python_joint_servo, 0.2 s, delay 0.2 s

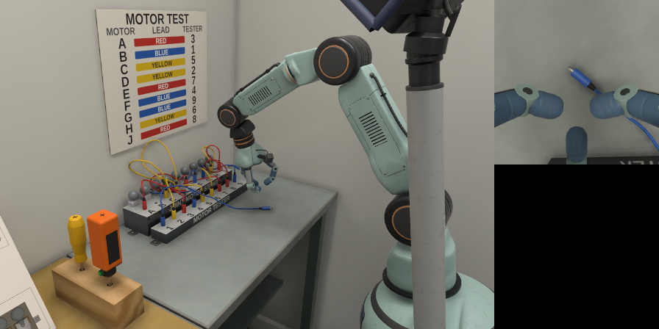R joints 5 18 96 -15 69 -40, 417 -98 82, -26 -23 -94, 69 63 -35, 25, tips 0 -20 133, 17 10 133, -18 10 133. Torso joints 136. Base. Camera -106 853 587, 48 -79 -37, -85 -53 3
arm.servo_j([0.083, 0.308, 1.682, -0.255, 1.205, -0.699])
arm.gripper.move(0.025)
arm.move_thumb(0.000, -0.020, 0.133)
arm.move_index(0.017, 0.010, 0.133)
arm.move_middle(-0.018, 0.010, 0.133)
torso.move(0.136)
base.move(0.000, 0.000, 0.000)

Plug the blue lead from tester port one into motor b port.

arm.servo_j([0.094, 0.363, 1.690, -0.234, 1.154, -0.641])
arm.move_index(0.018, 0.010, 0.133)
